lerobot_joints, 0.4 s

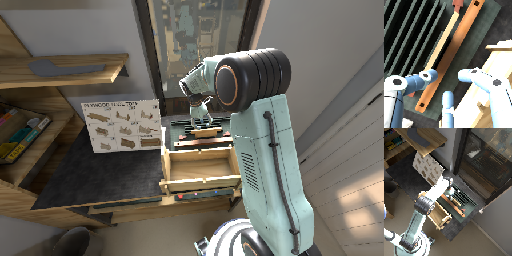R joints 1 29 89 -17 61 -157, 519 -70 175, -7 -25 -97, -97 25 0, 35, tips 0 -26 146, 22 13 146, -22 13 146. Torso joints 302. Base. Camera 45 181 696, 65 -25 -72, -37 -93 0
{"j1.pos": 0.7, "j2.pos": 28.5, "j3.pos": 89.2, "j4.pos": -16.7, "j5.pos": 61.1, "j6.pos": -157.2, "grip.pos": 25, "thumb_x.pos": 0.0, "thumb_y.pos": -25.8, "thumb_z.pos": 146.5, "index_x.pos": 22.3, "index_y.pos": 13.0, "index_z.pos": 146.2, "middle_x.pos": -21.7, "middle_y.pos": 12.8, "middle_z.pos": 146.2, "t1.pos": 302.2, "forward.pos": 0.0, "left.pos": 0.0, "turn_left.pos": 0.0}

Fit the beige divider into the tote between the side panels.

{"j1.pos": 3.0, "j2.pos": 34.4, "j3.pos": 84.1, "j4.pos": -16.9, "j5.pos": 59.6, "j6.pos": -159.9, "grip.pos": 25, "thumb_x.pos": 0.0, "thumb_y.pos": -25.7, "thumb_z.pos": 146.4, "index_x.pos": 21.8, "index_y.pos": 13.3, "index_z.pos": 146.2, "middle_x.pos": -22.1, "middle_y.pos": 12.9, "middle_z.pos": 146.3, "t1.pos": 302.2, "forward.pos": -0.1, "left.pos": -0.1, "turn_left.pos": 0.0}
